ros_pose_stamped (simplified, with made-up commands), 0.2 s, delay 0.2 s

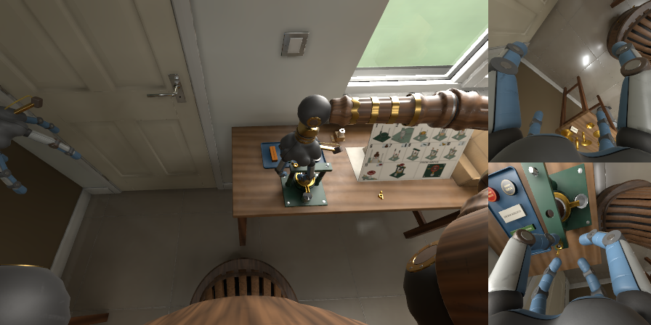R 497 -203 185, 0 -1 -100, -50 87 -1, 59, tips 0 -40 179, 39 0 179, 0 39 179, -39 0 179. L 500 609 315, 0 0 -100, 0 -100 0, 195, tips 0 110 179, 110 0 179, 0 -110 179, -110 0 179. Base. Camera 106 -1 854, 53 -3 -84, -5 -100 0
right_pose: {position: {x: 0.4973, y: -0.2028, z: 0.1851}, orientation: {x: -0.259, y: 0.966, z: -0.004, w: 0.000}}
right_gripper: {position: 0.0592}
right_thumb: {thumb_x: 0.0000, thumb_y: -0.0397, thumb_z: 0.1793}
right_index: {index_x: 0.0388, index_y: 0.0002, index_z: 0.1785}
right_middle: {middle_x: 0.0000, middle_y: 0.0390, middle_z: 0.1788}
right_ring: {ring_x: -0.0387, ring_y: -0.0002, ring_z: 0.1789}
left_pose: {position: {x: 0.5001, y: 0.6092, z: 0.3149}, orientation: {x: 1.000, y: 0.000, z: -0.001, w: 0.001}}
left_gripper: {position: 0.1954}
left_thumb: {thumb_x: 0.0000, thumb_y: 0.1098, thumb_z: 0.1788}
left_index: {index_x: 0.1098, index_y: 0.0000, index_z: 0.1788}
left_middle: {middle_x: 0.0000, middle_y: -0.1098, middle_z: 0.1788}
left_ring: {ring_x: -0.1098, ring_y: 0.0000, ring_z: 0.1788}
base: {forward: 0.0000, left: 0.0000, turn_left: 0.000}

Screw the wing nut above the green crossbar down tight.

right_pose: {position: {x: 0.4820, y: -0.1758, z: 0.1844}, orientation: {x: -0.259, y: 0.966, z: -0.003, w: -0.001}}
right_gripper: {position: 0.0574}
right_thumb: {thumb_x: 0.0000, thumb_y: -0.0381, thumb_z: 0.1785}
right_index: {index_x: 0.0392, index_y: 0.0002, index_z: 0.1789}
right_middle: {middle_x: 0.0001, middle_y: 0.0390, middle_z: 0.1789}
right_ring: {ring_x: -0.0386, ring_y: -0.0004, ring_z: 0.1791}
left_pose: {position: {x: 0.4996, y: 0.6087, z: 0.3155}, orientation: {x: 1.000, y: 0.000, z: -0.001, w: 0.000}}
base: {forward: 0.0000, left: -0.0002, turn_left: 0.000}
